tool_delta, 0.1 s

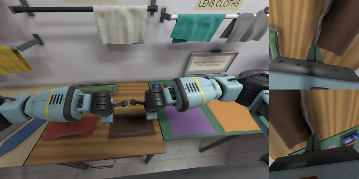R 73 468 280, -1 95 31, -6 -31 95, 3. L -130 471 264, -3 95 31, 8 31 -95, 2. Base. Head -5 45. Camera 1314, 0 71 71, 100 0 0

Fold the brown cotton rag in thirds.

R499481498490499500501 L500519498510500500501
